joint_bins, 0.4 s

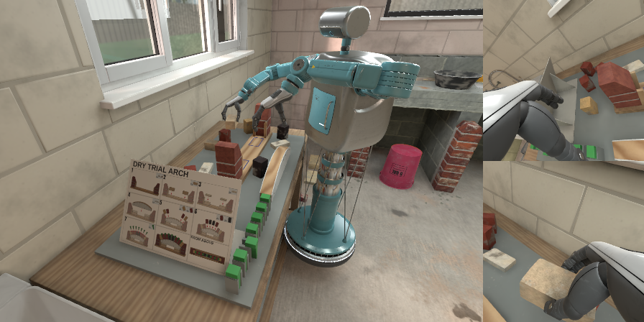R joints 64 65 -72 113 42 -54 90, 528 -265 213, 16 40 -90, 93 -37 -1, 50, tips 15 14 125, 21 79 126, 4 80 125. L joints 121 58 -105 121 71 -72 67, 484 236 364, 0 0 -100, -100 0 0, 96, tips 15 12 123, 21 -106 124, 4 -106 125. Torso joints 364. Base. Camera 794 1039 709, -21 -84 -50, -97 25 -2

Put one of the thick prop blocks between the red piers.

124 68 120 126 80 73 183 94 128 126 128 128 129 128 128 128 128 128 128 128 128 128 128 128 255 128 128 128 128 128 128 128 128 128 128 128 128 128
